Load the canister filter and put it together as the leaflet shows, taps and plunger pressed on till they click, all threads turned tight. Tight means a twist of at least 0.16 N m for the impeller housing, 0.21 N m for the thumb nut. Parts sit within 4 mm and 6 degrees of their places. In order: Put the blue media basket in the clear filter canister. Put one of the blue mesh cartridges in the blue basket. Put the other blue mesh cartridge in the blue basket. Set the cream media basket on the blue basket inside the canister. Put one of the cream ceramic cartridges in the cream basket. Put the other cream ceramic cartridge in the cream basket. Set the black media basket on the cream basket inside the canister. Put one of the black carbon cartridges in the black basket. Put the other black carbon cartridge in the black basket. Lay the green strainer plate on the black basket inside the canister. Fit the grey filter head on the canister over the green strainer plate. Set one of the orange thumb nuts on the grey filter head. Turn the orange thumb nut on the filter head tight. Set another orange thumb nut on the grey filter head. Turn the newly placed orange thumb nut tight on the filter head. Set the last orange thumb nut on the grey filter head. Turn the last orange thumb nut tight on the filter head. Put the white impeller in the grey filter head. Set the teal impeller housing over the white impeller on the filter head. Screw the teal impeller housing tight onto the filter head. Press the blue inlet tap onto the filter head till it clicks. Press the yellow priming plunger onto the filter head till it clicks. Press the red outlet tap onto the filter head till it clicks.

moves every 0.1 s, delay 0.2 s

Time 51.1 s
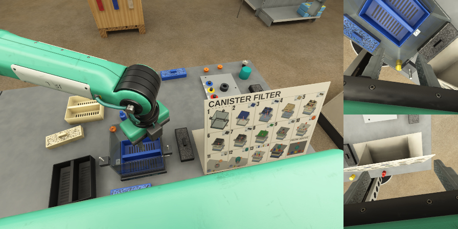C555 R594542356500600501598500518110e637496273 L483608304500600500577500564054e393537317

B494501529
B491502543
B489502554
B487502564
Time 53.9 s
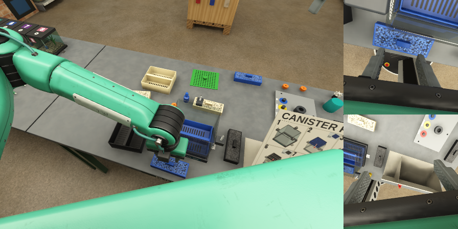C555 R594541356500600501598500518110e637495273 L496633299500600500596500470054e411552325

hold
L500514501500499500500
L502528503
L501531502500499500500
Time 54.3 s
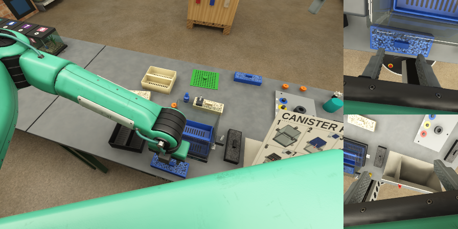C555 R594541356500600501598500518110e637495273 L497634299500600500594500466054e411552325

L500526500
L499516499
hold
hold
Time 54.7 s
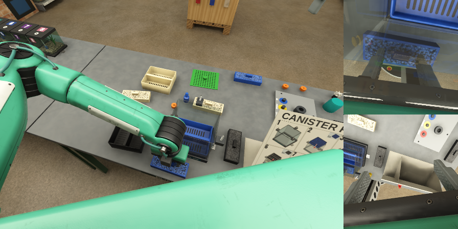C555 R594541356500600501598500518110e637495273 L497646300500600500594500467054e413560325

hold
L500499499500500500468
hold
hold
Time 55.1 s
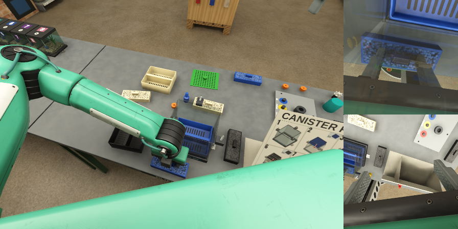C555 R594541356500600501598500518110e637495273 L497648300500600500594500467054e413561325

hold
hold
hold
L499484499
L499468499
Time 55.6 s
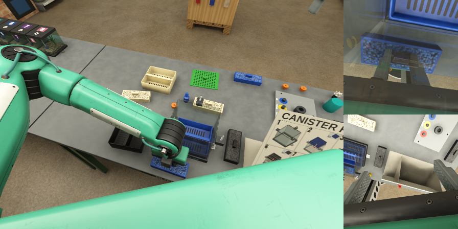C555 R594541356500600501598500518110e637495273 L497648300500600500594500467031e413561325

L499454499
L500445499
L500440500
L502440501
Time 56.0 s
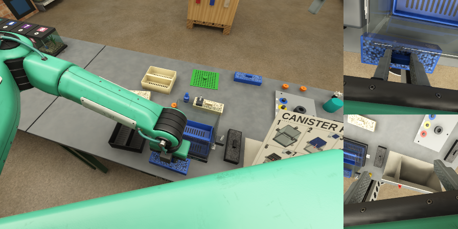C555 R594541356500600501598500518110e637495273 L497633300500600500595500467031e412554325

L505442505
L510443510e504465495
L518453518500499500500
L526464525
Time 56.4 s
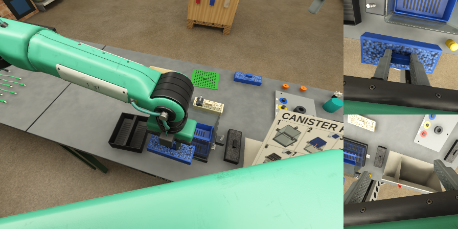C555 R594541356500600501598500518110e637495273 L499607302500600500594500467031e410538323

L532485531
L533504532
L523518523
L512522512
